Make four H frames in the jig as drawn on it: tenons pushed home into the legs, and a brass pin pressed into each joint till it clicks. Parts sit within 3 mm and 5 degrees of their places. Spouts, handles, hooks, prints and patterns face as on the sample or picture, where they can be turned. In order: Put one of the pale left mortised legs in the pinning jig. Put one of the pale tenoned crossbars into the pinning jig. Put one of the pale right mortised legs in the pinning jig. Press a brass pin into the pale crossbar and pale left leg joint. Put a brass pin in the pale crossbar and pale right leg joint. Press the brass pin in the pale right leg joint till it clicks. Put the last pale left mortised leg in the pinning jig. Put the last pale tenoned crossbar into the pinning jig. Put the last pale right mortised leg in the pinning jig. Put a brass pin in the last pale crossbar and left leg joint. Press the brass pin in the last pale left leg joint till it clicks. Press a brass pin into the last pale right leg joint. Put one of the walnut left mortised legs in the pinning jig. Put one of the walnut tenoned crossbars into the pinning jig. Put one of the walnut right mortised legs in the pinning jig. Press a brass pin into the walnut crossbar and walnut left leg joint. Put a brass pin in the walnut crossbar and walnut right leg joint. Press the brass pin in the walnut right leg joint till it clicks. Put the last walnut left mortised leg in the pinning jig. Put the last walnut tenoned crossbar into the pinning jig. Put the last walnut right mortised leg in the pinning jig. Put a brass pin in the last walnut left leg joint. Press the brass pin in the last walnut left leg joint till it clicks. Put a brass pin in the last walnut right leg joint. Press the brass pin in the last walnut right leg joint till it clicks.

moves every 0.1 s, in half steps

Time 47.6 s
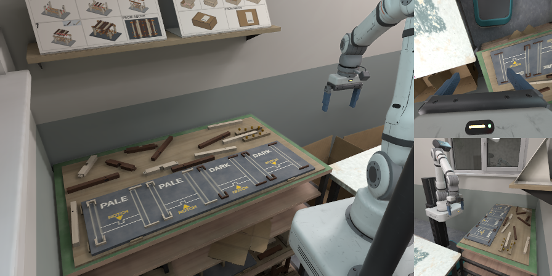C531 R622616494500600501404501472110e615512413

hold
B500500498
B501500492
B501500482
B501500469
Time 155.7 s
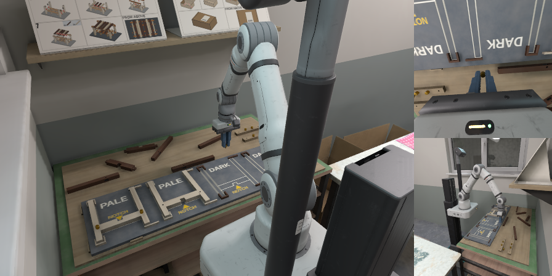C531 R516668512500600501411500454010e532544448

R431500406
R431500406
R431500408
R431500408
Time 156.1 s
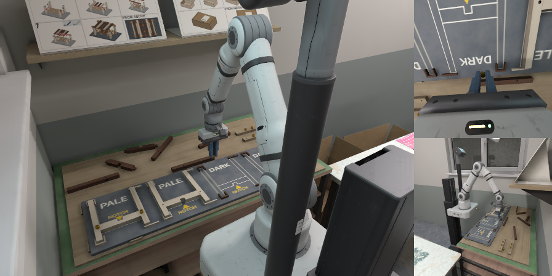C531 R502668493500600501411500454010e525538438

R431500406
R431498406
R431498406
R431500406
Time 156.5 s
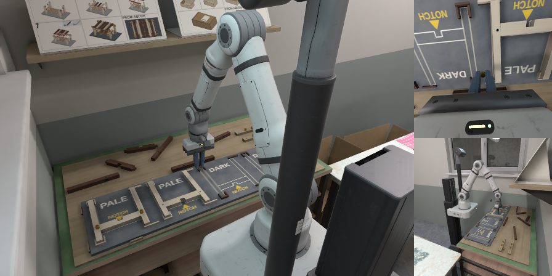C531 R490668476500600501411500454010e519535429

R431500406
R431500408
R431500408
R429500408
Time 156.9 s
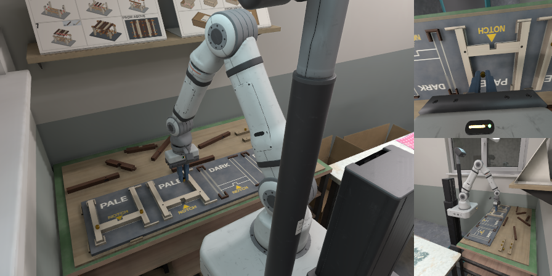C531 R474669455500600501411500454010e512533419

R431502408
R437506418
R448510432
R463512455
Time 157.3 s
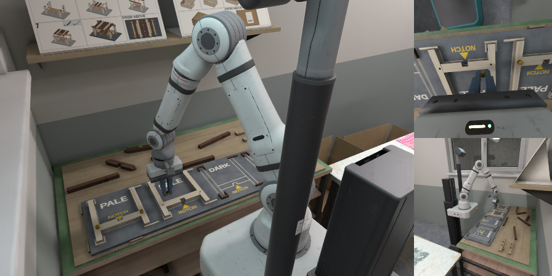C531 R463669439499600501411500454010e505534412

R480512473
R493508488
hold
hold
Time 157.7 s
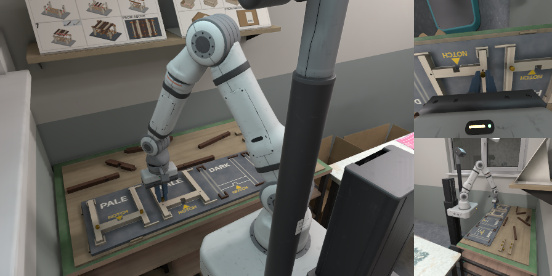C531 R459671434499600500411499454010e503535410

R500500502
hold
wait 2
R500496500
R500492500
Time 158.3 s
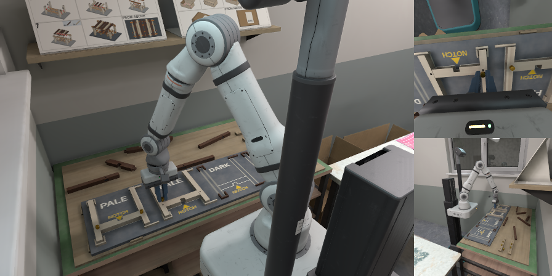C531 R459672434499600501411499454010e503535411

R500492500495500497500
R502494499489500493500
R502498499480500489500
R500498498475500486500
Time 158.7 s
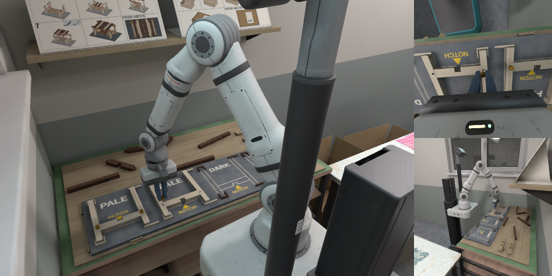C531 R459670434503600493411500454010e503535412

R500500498471500485500
R500500498469500485500
R500500498469500485500
R500500498469498485500
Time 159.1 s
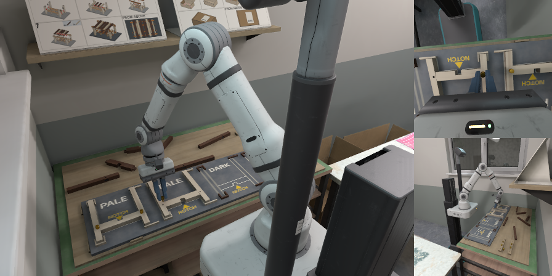C531 R459670434514595473411500454010e498541419

R500504498473498485500
R502506499478500489500
R500506498485500492500
R500506500491500496500
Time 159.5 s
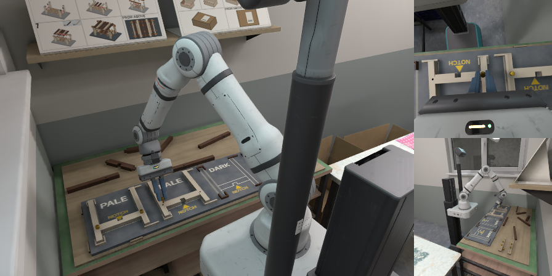C531 R459671434521589459411500454010e493547425

R500504500497500497500
hold
hold
R500500500
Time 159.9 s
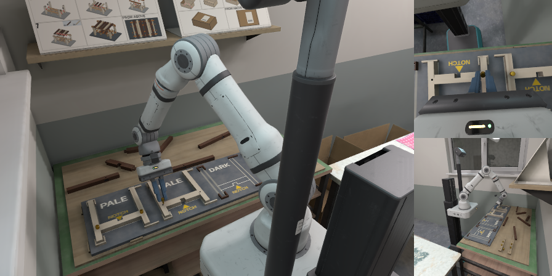C531 R459672434523587456411500453010e492548426

hold
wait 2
R501512502
R501522504
R501522502
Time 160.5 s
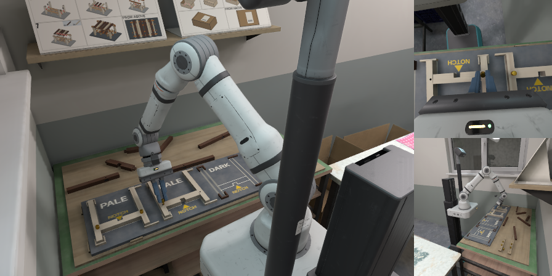C531 R459674434523587457412500453010e491549427

R500514500
R500512498
R500516498
R500518498
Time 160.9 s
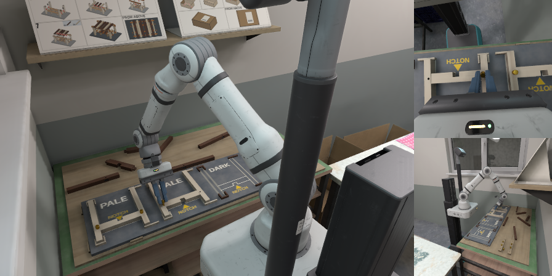C531 R459675435523587456412500453010e490550428

hold
hold
hold
R503506495500500500510
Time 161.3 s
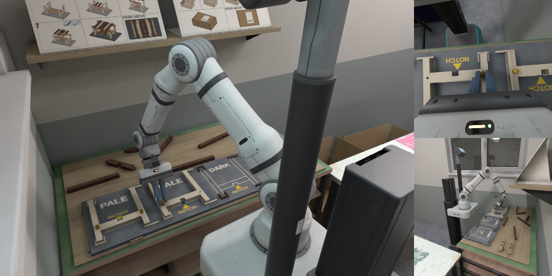C531 R459676435523587456412500453010e490551428

R503500495500500500507
hold
R500494498
R500484500
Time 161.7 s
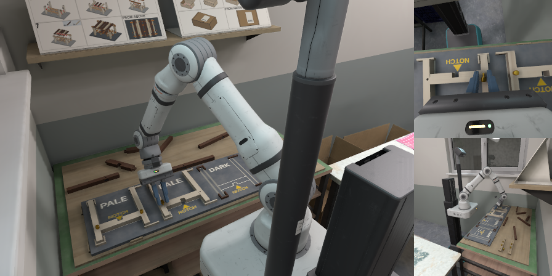C531 R460676434523587456412500453017e490550428

R502474500
R512478501
R522492503
R518508504
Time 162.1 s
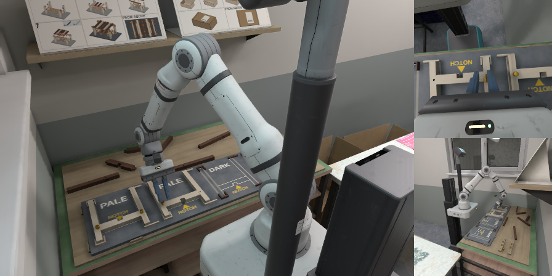C531 R462672434523587456412500453017e493547427

R508516502
R502518499
R500518500
R500514500
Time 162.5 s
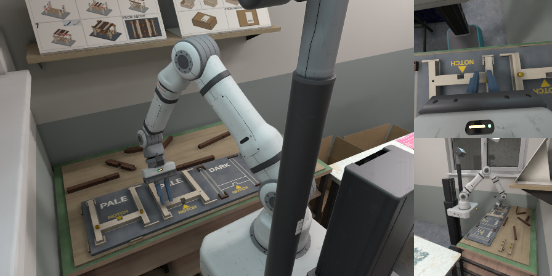C531 R463675435523587456412500453017e492549428

R500514502
hold
hold
R499508504
R499502504
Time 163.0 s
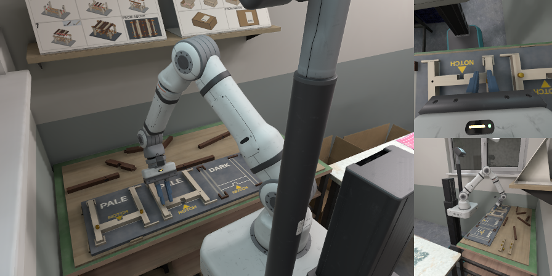C531 R463675434523587456412499453017e492549428

R499496504
R498490501502502499506
R496482499
R493478496502500500500
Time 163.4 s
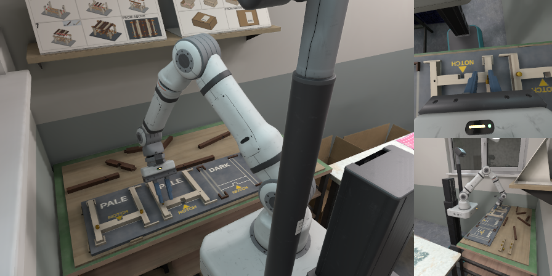C531 R463673435523587456411500454023e493548427

R489478493
R485482492
R489490493
hold
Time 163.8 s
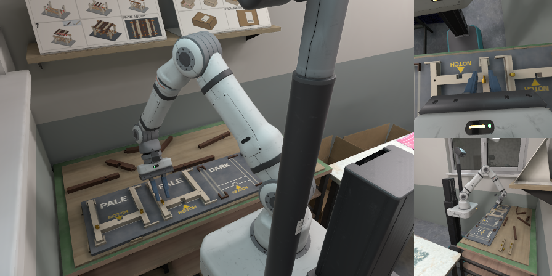C531 R460670433523587457411500454023e493546425

hold
hold
R500494500
R500490502498500500500
R500488502494502499500
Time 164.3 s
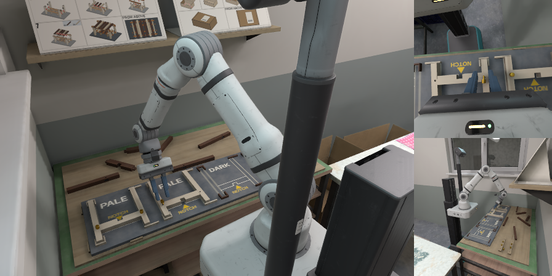C531 R460669433523587456411500454023e494546425

R497492503487502495500
R497496505478504491500
R496500509470504487500
R495502511467506484500
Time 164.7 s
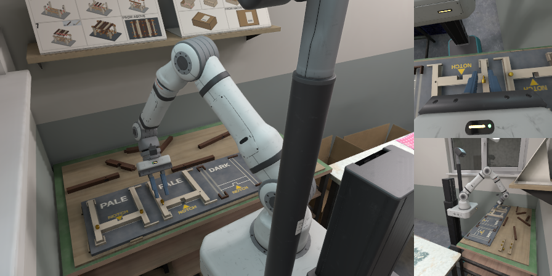C531 R459668434526579444410499456023e491551430

R496502509467506484500
R494504507471504485500
R496506507476504488500
R497508503483502492500
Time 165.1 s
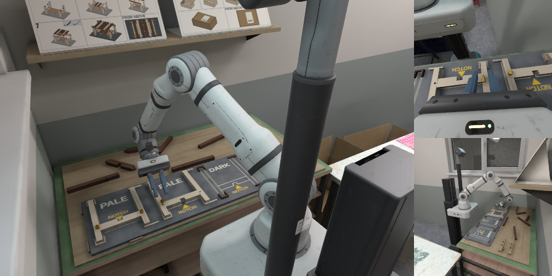C531 R458668436532563429409499459023e486562439

R500508502491502496500
R500504500497500497500
hold
R500500500
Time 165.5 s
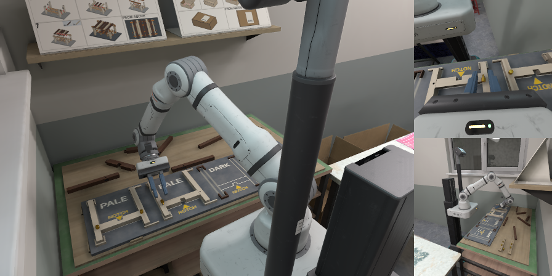C531 R458669437533559426409500460023e485565441

hold
hold
R502512500
R502522500
R502526500
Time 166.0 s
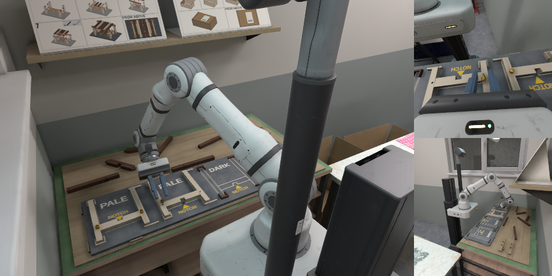C531 R458672437533559426409500460023e484567441

R500522500500500500476
R500516500
hold
R500502500
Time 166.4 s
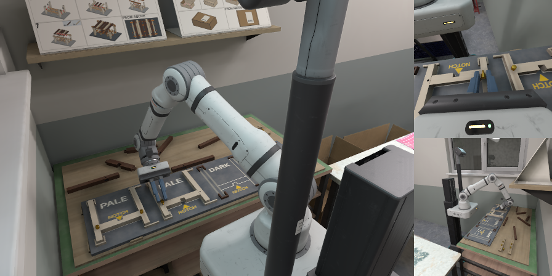C531 R458675437533559426409500460011e483569442

hold
hold
R500500500
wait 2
R500488500
R500476500
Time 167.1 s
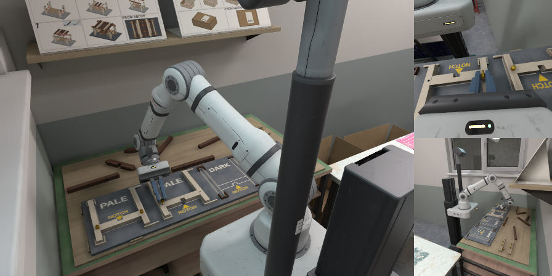C531 R458674437533559426409500460010e483569442

R500468498506502499500
R500472498515504497500
R500482498525504498500
R500492498532506495500
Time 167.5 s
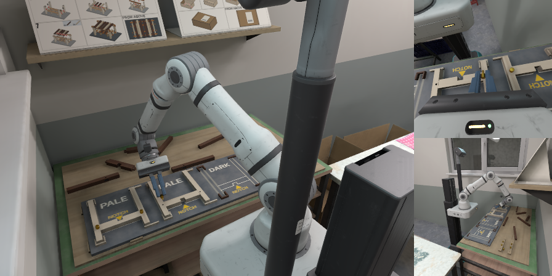C531 R458669437532567433408506462010e486562438

R499498496536506494500
R499500496538508496500
R500500498538508496500
R500500498538510496500
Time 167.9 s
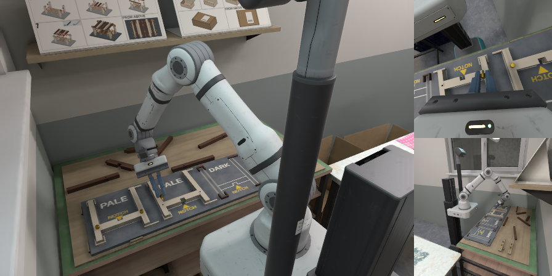C531 R458669436531581451406518471010e489553430

R500500498537510498500
R501498496537510498500
R500498498537510498500
R499500498539510501500
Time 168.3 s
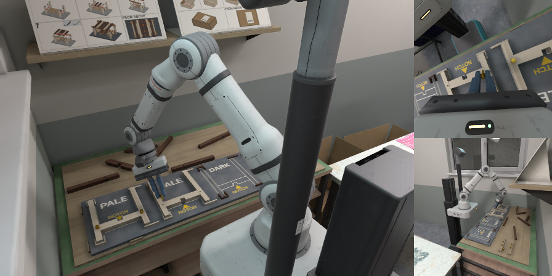C531 R458669436529591471405525484010e492546422

R499500498539510501500
R503498497539510501500
R501500496536512502500
R501500496536512504500
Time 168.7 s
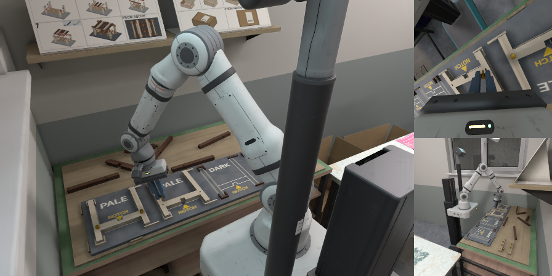C531 R458669435526596494403526498010e494541414

R500500498536512504500
R500498498538512505500
R500500498537512507500
R501500496537512507500
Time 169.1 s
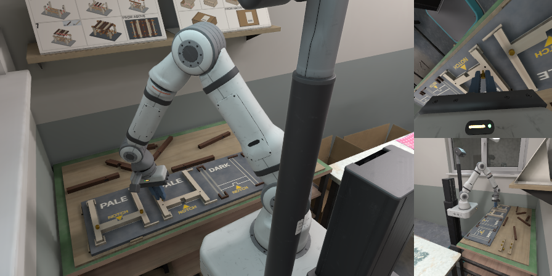C531 R458669434522596517403520513010e495538406

R501500496535512508500
R499498498537510509500
R500500498537510509500
R500502498535512510500
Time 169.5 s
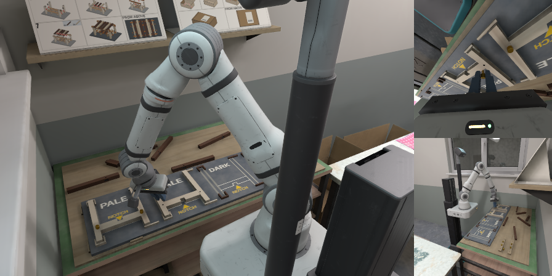C531 R458669434520591537403512522010e494538400

R499506498530510511500
R500510498526508510500
R500512498519506506500
R500512500512504503500
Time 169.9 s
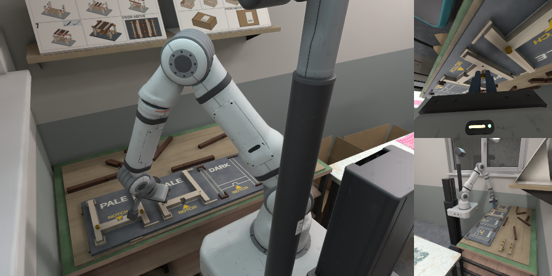C531 R458672433517583553404500530010e490540396

hold
R500504500
hold
hold
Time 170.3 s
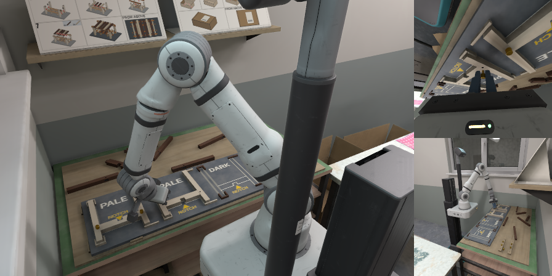C531 R458672433517583554405500530010e488541395

hold
R502508500
R502514500
R502516500
R500512500
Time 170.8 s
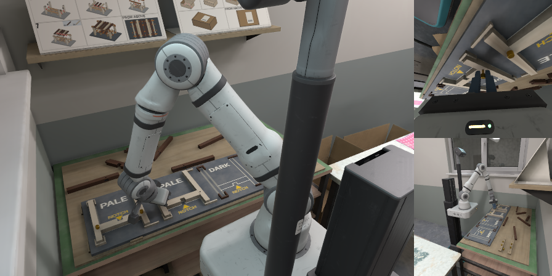C531 R458674434517583554405500530010e487542396

R502510500
R500512498
R500512498
hold
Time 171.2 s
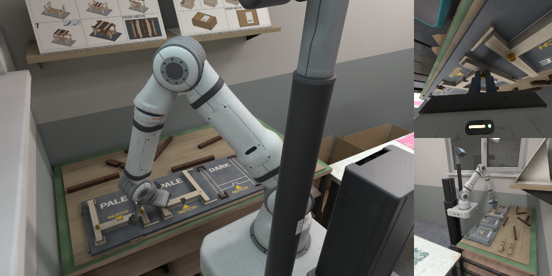C531 R458676433517582554405500530010e485543396

hold
hold
R500502500498500501510
R500500500498500501507
hold
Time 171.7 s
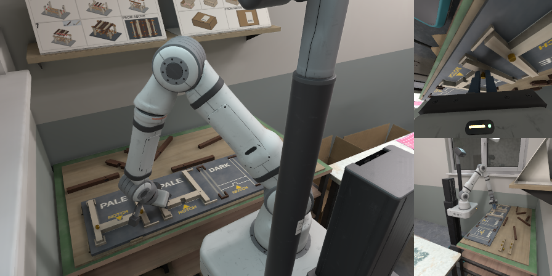C531 R458676433516583554405499530015e485543396

R500496500
R500482500
R504470501
R517476506
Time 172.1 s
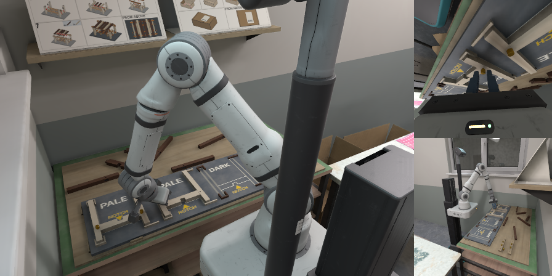C531 R459672434516583554405499530017e488541396

R528490511
R522506509
R509516504
R502520500
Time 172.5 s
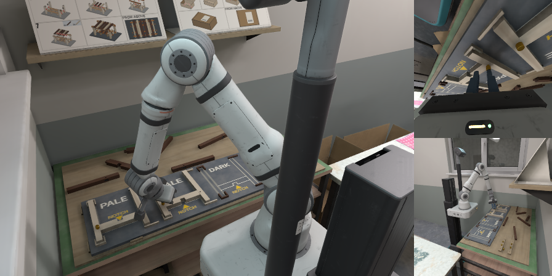C531 R463673435516583554405499530017e490540397

R500522500
R500522502
R500520500
hold
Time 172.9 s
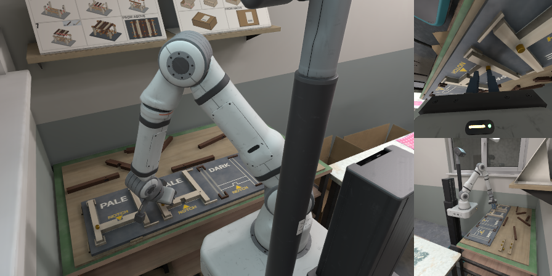C531 R463674435516582555405498530017e488541397

hold
R501506502
R503494505
R514482518494500499500
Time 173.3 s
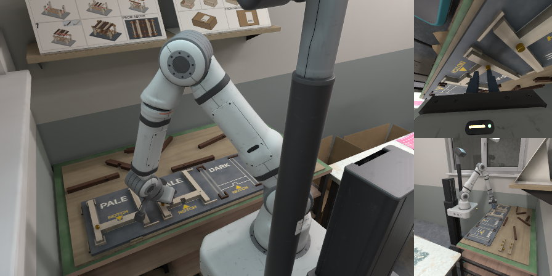C531 R463674435516583554405499530017e489541397

R531476536494500501506
R550482561491500502500
R562494580491500502500
R571498590489500502500
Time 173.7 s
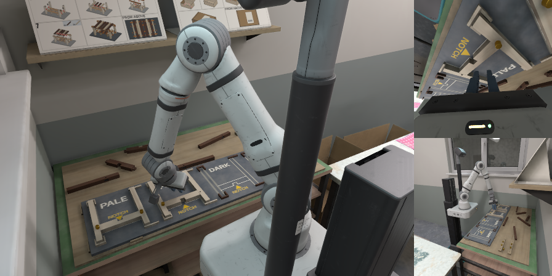C531 R473671449515586549405500530017e498536404

R573498593489500504500
R573498593489500504500
R573500593489500504500
R573500593489500504500
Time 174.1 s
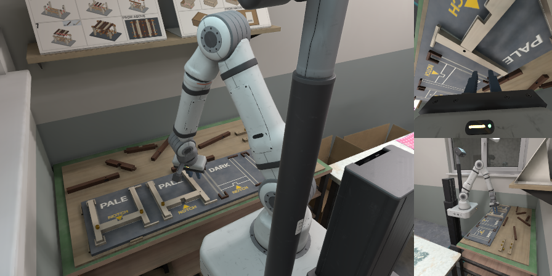C531 R486671465513590542405500530023e509534417

R573498593491500504500
R571498592491500504500
R571498592491500502500
R571500592489500502500
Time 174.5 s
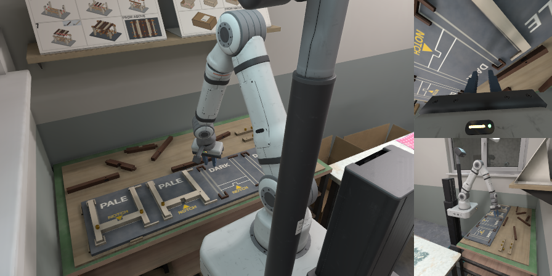C531 R503671486510593535405499530023e519534428

R573500593489500504500
R573498593489500504500
R573498593489500502500
R571498592489498502500
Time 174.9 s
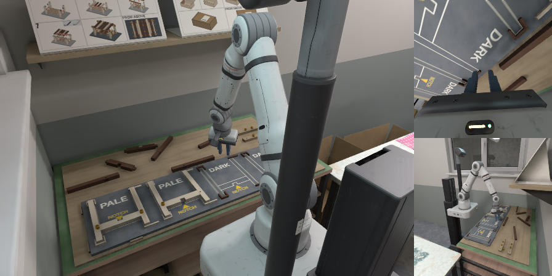C531 R516670503508596528405499531023e529537438

R571500592489498504500
R573500593491498504500
R573500593491500504500
R571500592489500502500
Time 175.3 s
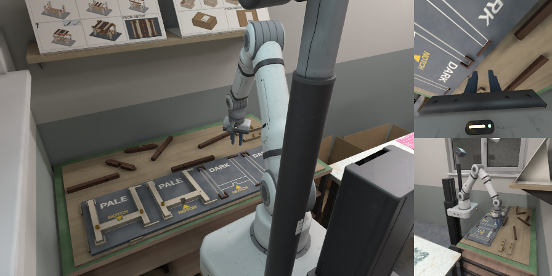C531 R533670524505598520405499530023e537544450

R571498592489500502500
R573500593489500502500
R573500591491500504500
R573500593491500504500
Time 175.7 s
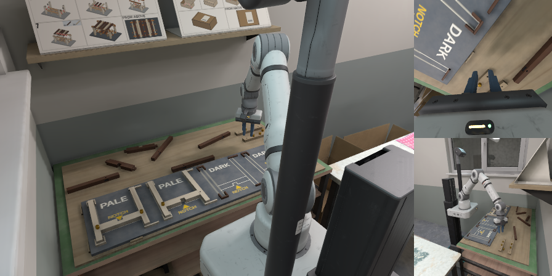C531 R548670543503599512405500530023e546554461

R573500593489500504500
R573502593489500504500
R571506590491500502500
R563512582491500502500
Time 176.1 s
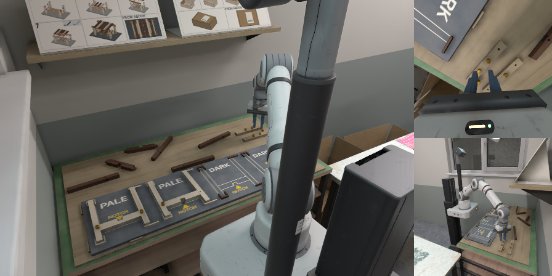C531 R562671561501600504405500530023e554572474

R552518569493500503500
R536524547
R520522527500500500500
R507512512
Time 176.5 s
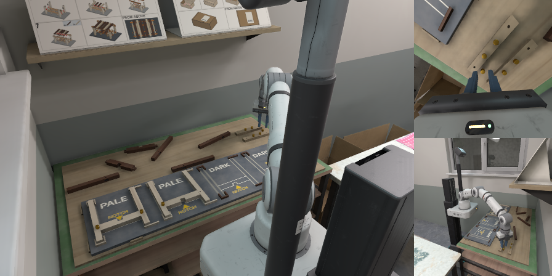C531 R569675570500600501405500530023e559590481

R503506505
R501502502
hold
hold
hold
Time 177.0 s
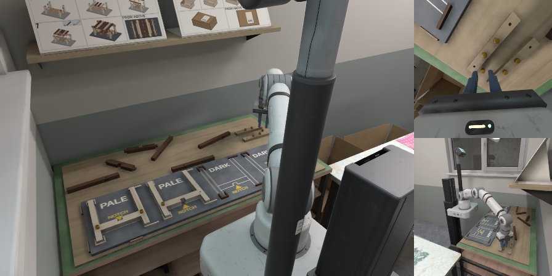C531 R569676570500600501405500530023e559591482

hold
hold
R500508500
R500516498
R500522498
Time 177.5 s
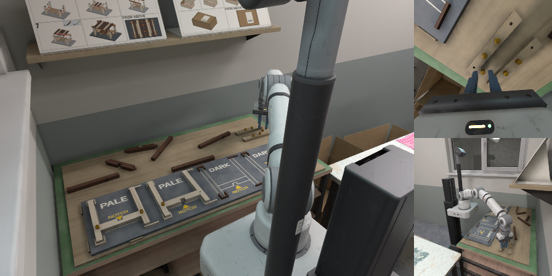C531 R569678570500600501405500530023e559592482

R500518500498500500476
R500512500
R500506500
hold
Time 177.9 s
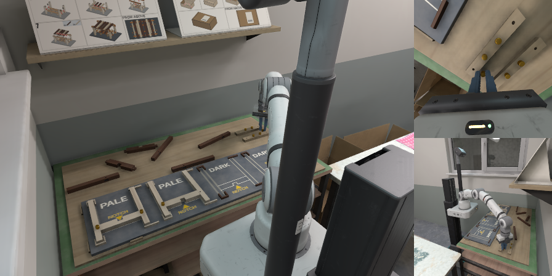C531 R569680570500600500405500530010e559594482

hold
hold
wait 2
R500480500
R497460497
